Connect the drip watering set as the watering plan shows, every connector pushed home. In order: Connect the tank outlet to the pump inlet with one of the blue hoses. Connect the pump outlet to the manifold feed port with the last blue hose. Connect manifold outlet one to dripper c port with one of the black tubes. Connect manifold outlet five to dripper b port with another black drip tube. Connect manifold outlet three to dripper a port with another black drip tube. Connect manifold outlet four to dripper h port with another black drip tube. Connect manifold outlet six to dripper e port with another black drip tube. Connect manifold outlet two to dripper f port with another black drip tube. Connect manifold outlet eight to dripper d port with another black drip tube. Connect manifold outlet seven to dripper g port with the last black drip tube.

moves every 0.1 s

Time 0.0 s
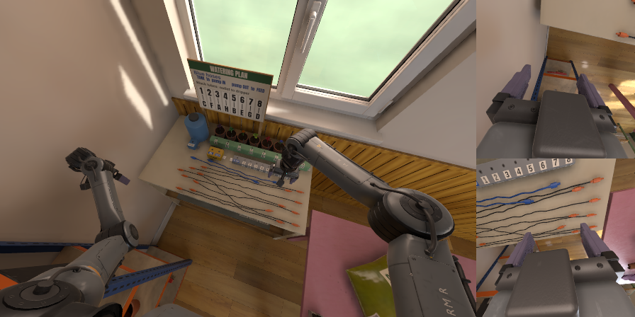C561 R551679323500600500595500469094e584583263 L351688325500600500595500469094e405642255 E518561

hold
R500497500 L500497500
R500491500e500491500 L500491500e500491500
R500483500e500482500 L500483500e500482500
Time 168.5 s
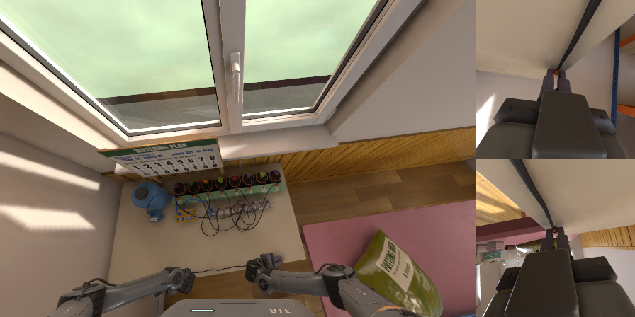C566 R557750213572568510486500599011e580649211 L403750192427568489514500401011e394639202 E500566

Re504499501
hold
hold
hold
R500500500
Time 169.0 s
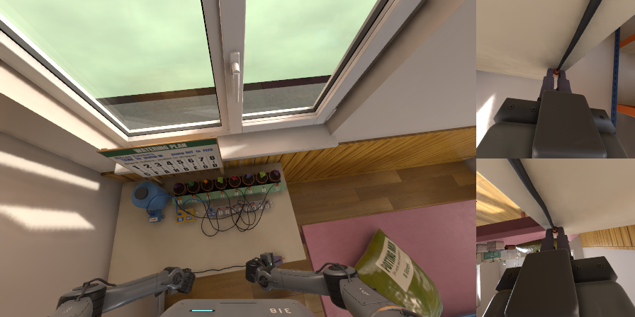C566 R557750213572568510486500599011e581649211 L403750192427568489514500401011e394639202 E500566

R500498500500500501500 L500498500501499498500
R500495500501501503500 L500495500502498496500
R499492501502503506500 L503489502504497494500
R499487502503505508500e526492502 L508483505507496491500
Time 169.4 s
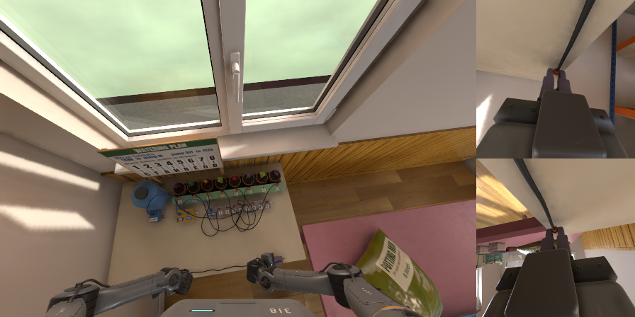C566 R557748213569572510488498599011e585648212 L404748192432572490517502402011e389636202 E500566

R498482505505506510500e532489502 L516479511508495489500
R497479512505507512500 L526478518507494488500
R497477517505507512500 L535479524507494489500
R496477521505507512500 L539479527507494489500
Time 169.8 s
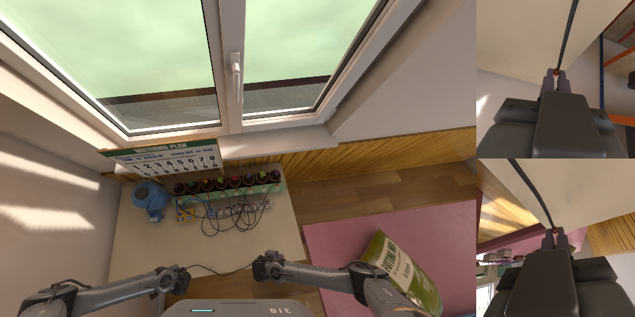C566 R556739218557582509500489599011e599643213 L415738200446584494527510404011e381629204 E500566

R495476525505507512500 L540479528507495489500
R494476526505506513500 L541478529507495490500
R495476526505506512500 L541479530507495490500
R496476526505507512500 L542479529507495489500
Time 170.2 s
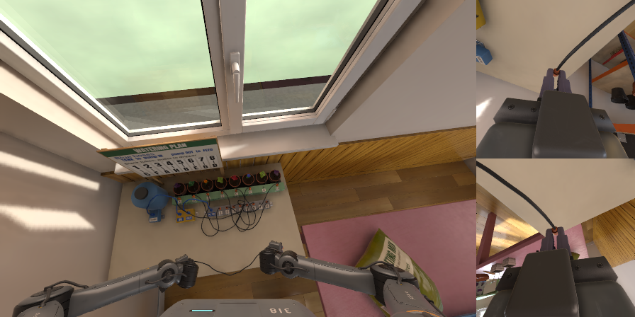C566 R553728229541591511513483598011e610636213 L433728212461592499537515408011e380628203 E500566

R494476526505507513500 L541478529507495489500
R494476526505507512500 L541478530507495490500
R494477528505506512500 L541479530507495490500
R494480530506506513500 L542481531507494489500
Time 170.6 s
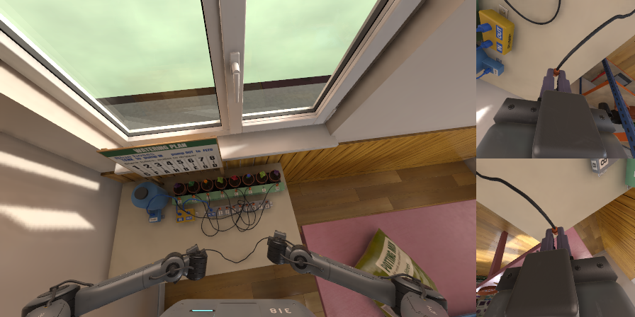C566 R551717241524596514526480594011e617632205 L452719226476597507546517413011e384631203 E500566

R493483532506507513500 L543484531507494489500
R493486534505507512500 L543488531507495489500
R493487536505506512500 L543489532507495489500
R495487538506507512500 L544490533507495490500
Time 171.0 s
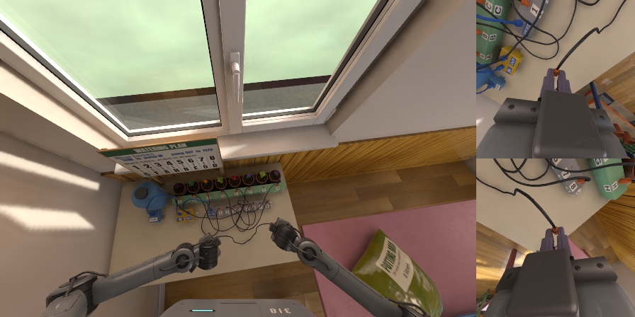C566 R547711256507598520540479589011e610634187 L471713240492598516557518420011e391637208 E500566

R496489538506507512500e457516469 L545491533508495489500
R496491538506507512500e450518477 L545491533508495489500
R495495538506507512500e450517489 L543491533507495489500
R497498538505507512500e455516502 L545492532506495489500
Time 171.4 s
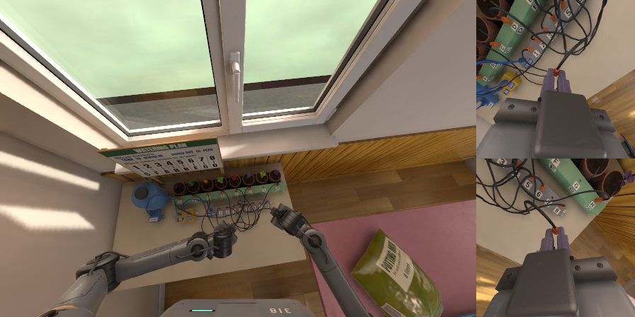C566 R545707273491595528553481583011e588642177 L491709254506596527566516427011e401641221 E500566

R496499538505507512500e461514511 L545494533507495489500
R495499538505507512500 L546496533507494489500e525500538
R495500538505507512500 L544498532507495489500e527499535
R496500539505507512500 L545499532507495489500e529499529
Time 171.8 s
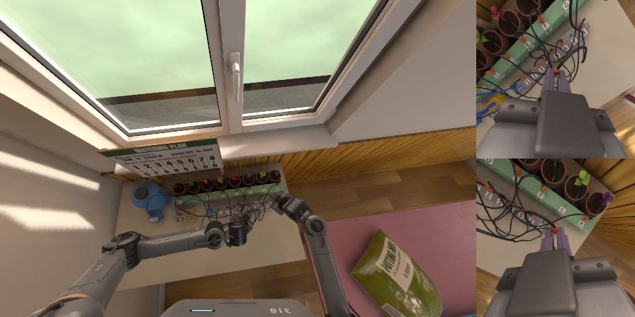C566 R543707290477590537565486575011e573648184 L511707269519591538574512434011e413642235 E500566

R496502537505507513500 L544502531507495489500
R496504534506506512500 L541506529507495489500
R496512527505506511500 L532516523506495490500
R496523518505506511500 L521528515506495491500
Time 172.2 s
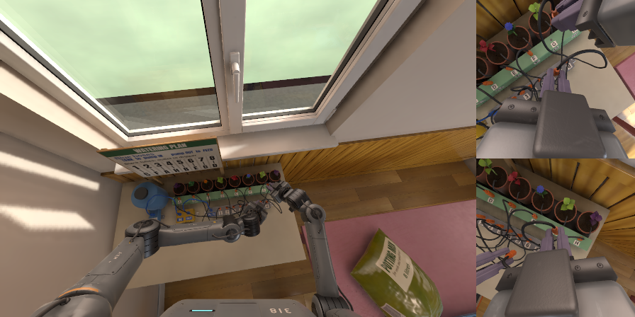C566 R541710305465581547574493567011e568650194 L529710282529583548581506441011e426641244 E500566

R497530510504506510500 L512538509506496491500
R498533504503505508500 L505545504505497492500
R499531501502503505500 L501543501504497494500e520506490
R500526500502502503500 L499537500502498496500
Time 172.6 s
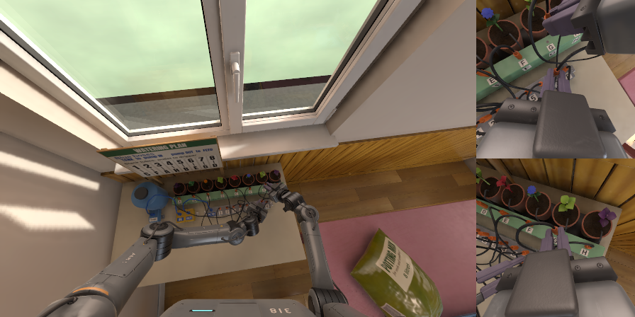C566 R540723308459574553579500562011e566651197 L533728285535574557584501446011e436643242 E500566

R500519500 L499527500501499498500
R500512500 L499518498
R500507499 L499509499
L499504500
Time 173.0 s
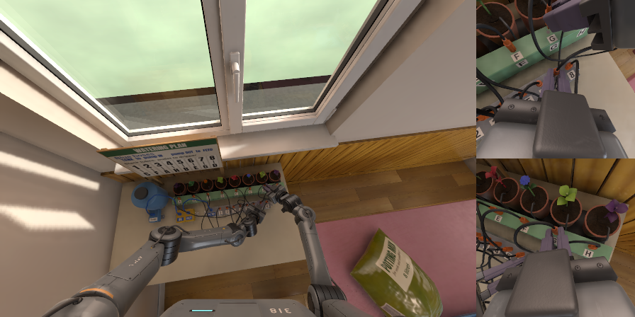C566 R540730308458573554579500561011e566651199 L533736285536573558585500447011e441645239 E500566

hold
hold
hold
R500503500
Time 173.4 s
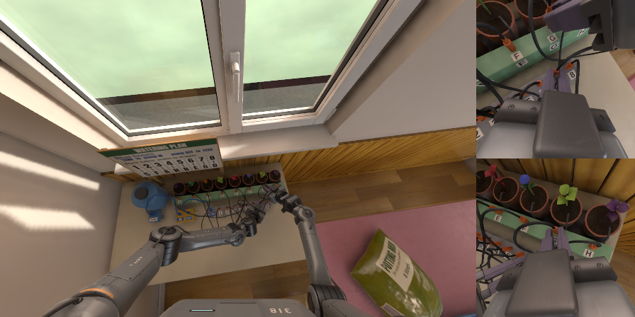C566 R540730308458573554579500561011e566651199 L533737285536573558585500447011e441645239 E500566

R500505500
R500506500
R500506500
R500505500499500500500
